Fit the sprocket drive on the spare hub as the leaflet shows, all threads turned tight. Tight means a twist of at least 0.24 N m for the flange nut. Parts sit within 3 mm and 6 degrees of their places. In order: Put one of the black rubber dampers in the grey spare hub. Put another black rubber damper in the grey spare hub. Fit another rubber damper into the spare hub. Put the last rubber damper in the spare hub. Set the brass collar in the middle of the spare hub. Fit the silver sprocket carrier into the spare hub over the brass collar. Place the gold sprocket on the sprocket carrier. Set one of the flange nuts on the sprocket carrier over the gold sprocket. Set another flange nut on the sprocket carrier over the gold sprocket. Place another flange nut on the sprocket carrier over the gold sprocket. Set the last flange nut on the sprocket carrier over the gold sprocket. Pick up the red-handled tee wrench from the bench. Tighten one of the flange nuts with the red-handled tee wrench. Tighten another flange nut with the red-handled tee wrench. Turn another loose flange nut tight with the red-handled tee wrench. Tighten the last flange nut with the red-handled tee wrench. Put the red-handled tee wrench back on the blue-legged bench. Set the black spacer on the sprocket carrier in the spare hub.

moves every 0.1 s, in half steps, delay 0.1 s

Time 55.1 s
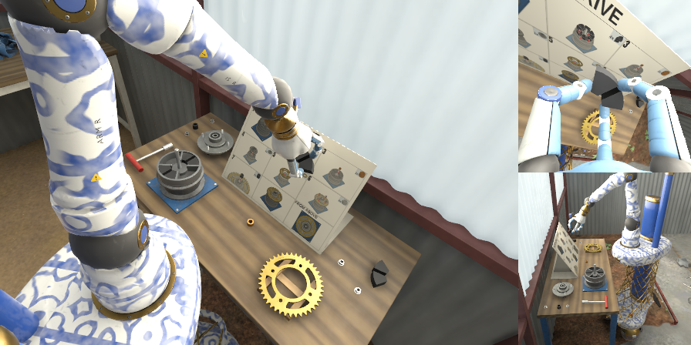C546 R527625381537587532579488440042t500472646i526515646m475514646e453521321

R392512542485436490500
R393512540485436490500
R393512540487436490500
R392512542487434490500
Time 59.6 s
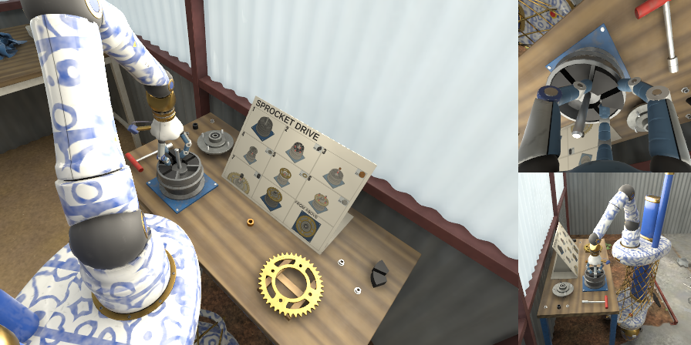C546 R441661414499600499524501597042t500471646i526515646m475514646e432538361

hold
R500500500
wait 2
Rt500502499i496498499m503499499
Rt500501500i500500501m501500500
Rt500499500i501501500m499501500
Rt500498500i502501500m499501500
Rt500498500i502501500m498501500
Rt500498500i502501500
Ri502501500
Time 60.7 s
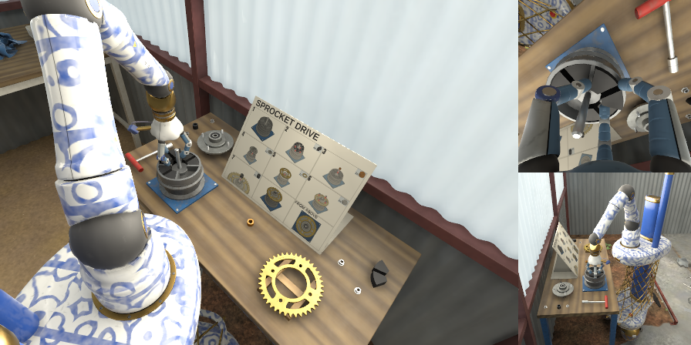C546 R441661414499600499524501597046t500469646i527516646m473515646e432538361

Ri502501500
R500496500i502501500
R500488500
R500482500t500499500i500500501m499501500
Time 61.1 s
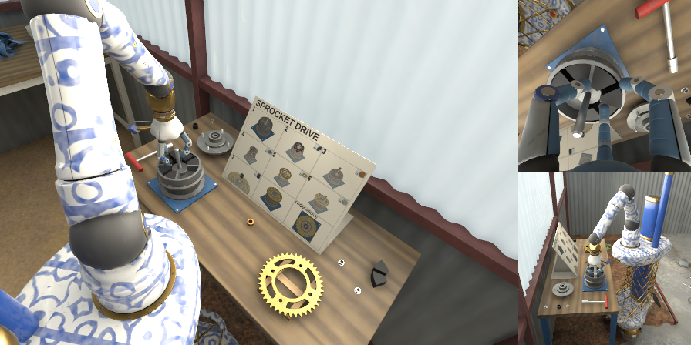C546 R441660414499600499524502597049t500468646i529517646m473515646e432538360

R500482500i499500500m498501500
R500486500t500499500i499500500
Rt500499500
hold
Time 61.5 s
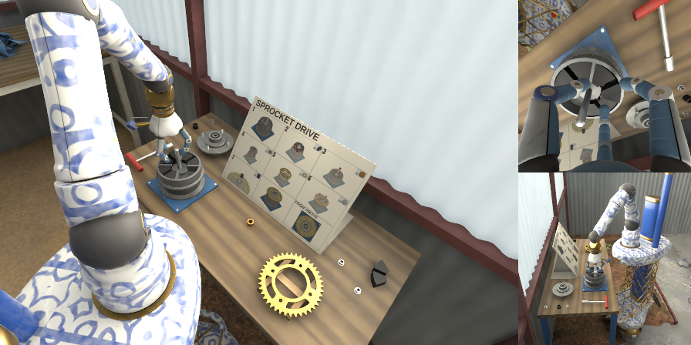C546 R441657414499600499524501597050t500467646i529517646m471516646e432537359

hold
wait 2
R495498507t500501500i499499500m501500500
R488498514502500498500t500509498i489494497m511494497
R485500516t500502500i499499500m502499500
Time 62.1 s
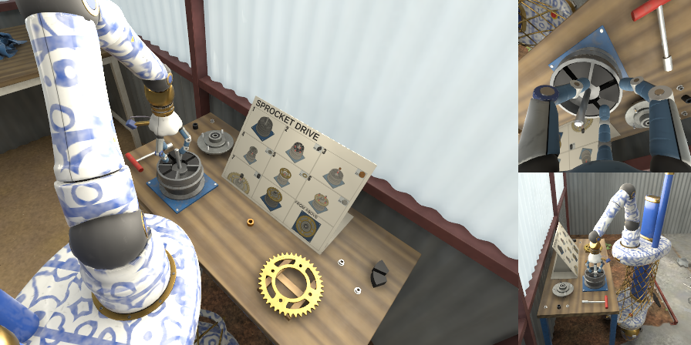C546 R440657416500600499524501597047t500469646i527516646m473516646e431537359

R486504512t500508498i491494497m510494497
R491506509t500498501i503502501m497502501
R495510507t500498501
R497512504m495503502
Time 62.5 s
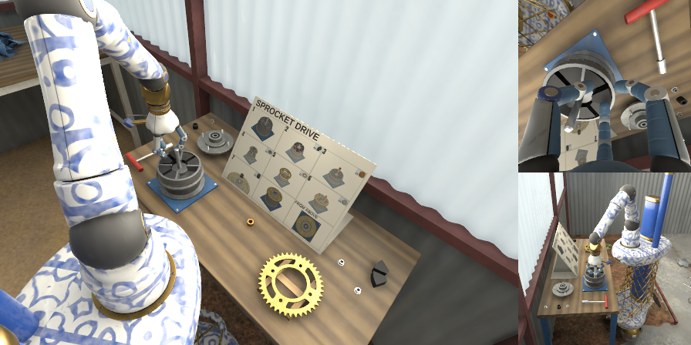C546 R438659418500600500524500597040t500471646i524514645m476514645e430539361

R500512500i503501501
R500510498
R500508500
R500508500
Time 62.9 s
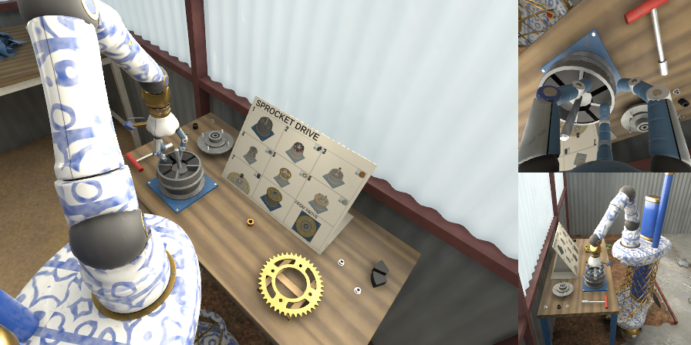C546 R438661418500600500524500597045t500470647i526515646m474515647e429540362

R500508500
R500506500
R500506500
hold
hold
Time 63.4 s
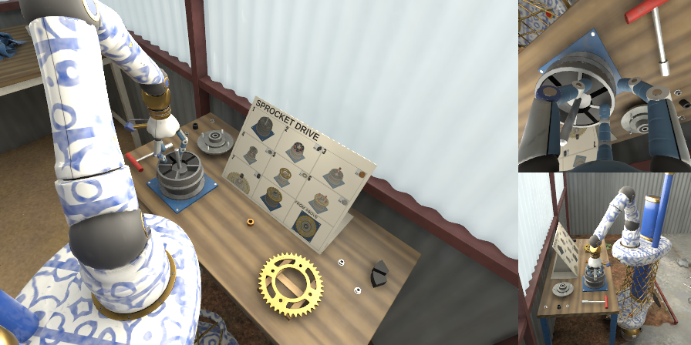C546 R438662418500600500524500597045t500470646i526515646m474515646e429540363

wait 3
R500486500t500493500i505503500m494504500
R500464498502500500500t500489500i507505500m490506500
R507436493510502502500t500491500m492504500
R520420487518506503500t500496500m496502500
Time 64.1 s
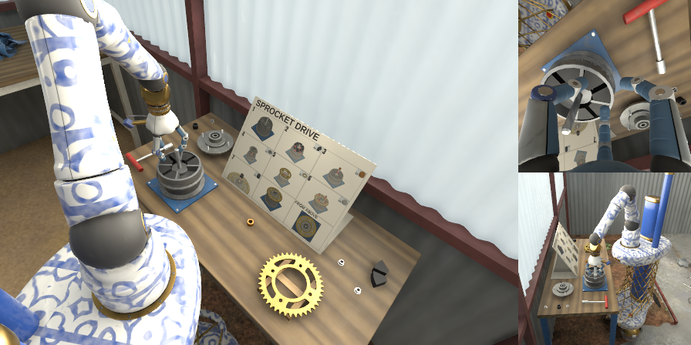C546 R438655418500600503524498597061t500461647i532519646m467520647e431536357

R542420474528514502500i502501500
R562434463538520502500t500501500
R576460453540524500500
R587482449539528498500
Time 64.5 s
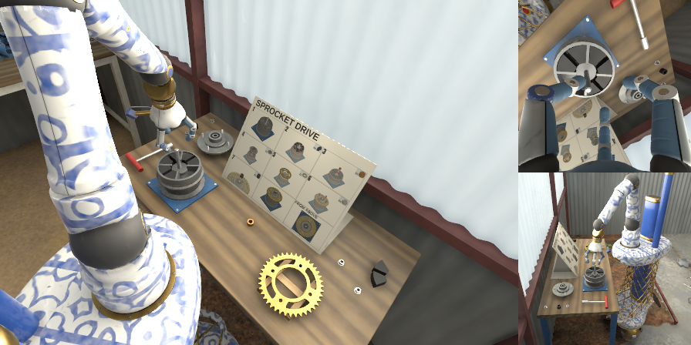C546 R450641412500596528537474589063t500461647i534520646m466520647e440524336

R602498445521534497500
R615506439502538498500
R621510436492540501500
R623510436490542502500
